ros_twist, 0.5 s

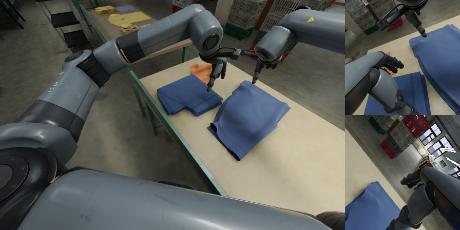R 670 -319 969, 9 -27 -96, 82 -52 22, 96, tips 17 -11 122, 28 100 125, 6 105 124, -18 105 122. L 548 -98 984, -12 -12 -99, -89 45 6, 96, tips 17 11 122, 29 -104 124, 6 -105 125, -18 -105 121. Base. Head 10 55. Camera 122 14 1305, 57 10 -82, 17 -99 0

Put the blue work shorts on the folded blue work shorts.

right_twist: {linear: {x: -0.001, y: -0.004, z: 0.000}, angular: {x: 0.00, y: 0.00, z: 0.00}}
right_gripper: {position: 0.095}
right_thumb: {thumb_x: 0.000, thumb_y: 0.000, thumb_z: 0.000}
right_index: {index_x: 0.000, index_y: 0.000, index_z: 0.000}
right_middle: {middle_x: 0.000, middle_y: 0.000, middle_z: 0.000}
right_ring: {ring_x: 0.000, ring_y: 0.000, ring_z: 0.000}
left_twist: {linear: {x: -0.001, y: -0.003, z: 0.000}, angular: {x: 0.00, y: 0.00, z: 0.00}}
left_gripper: {position: 0.096}
left_thumb: {thumb_x: 0.000, thumb_y: 0.000, thumb_z: 0.000}
left_index: {index_x: 0.000, index_y: 0.000, index_z: 0.000}
left_middle: {middle_x: 0.000, middle_y: 0.000, middle_z: 0.000}
left_ring: {ring_x: 0.000, ring_y: 0.000, ring_z: 0.000}
cmd_vel: {linear: {x: 0.000, y: 0.000}, angular: {z: -0.449}}
head: {pan: 0.00, tilt: 0.00}
